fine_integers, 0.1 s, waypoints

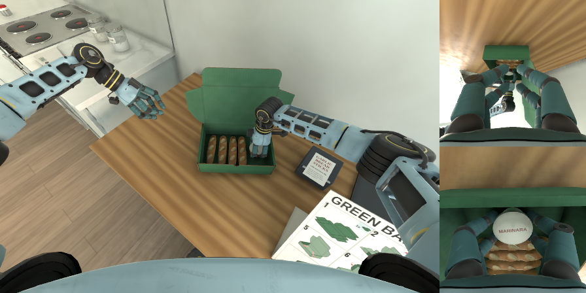R 521 -151 33, 0 0 -100, -100 5 0, 43, tips 19 -30 131, 19 29 131, -19 29 131, -19 -29 131. L 562 217 210, -3 -61 -79, 100 -4 0, 11, tips 19 14 131, 19 -14 131, -19 -14 131, -19 13 131. Base. Head 0 56. Camera 126 1 642, 56 0 -83, 0 -100 0
52130,-15136,3296,-21652,22700,-20,4295,1869,-2968,13080,1857,2947,13082,-1857,2903,13078,-1857,-2869,13121,56236,21652,20997,18838,18035,-6481,1122,1854,1379,13093,1857,-1363,13149,-1857,-1388,13081,-1857,1347,13077,0,0,0,23,9771

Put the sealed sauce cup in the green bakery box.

52146,-15091,3249,-21782,22635,44,6235,1869,-4251,13077,1857,4229,13079,-1857,4187,13075,-1857,-4247,13118,56272,21624,20978,18805,18106,-6507,1143,1854,1374,13120,1857,-1351,13153,-1857,-1416,13120,-1857,1396,13116,7,-54,5,144,9779
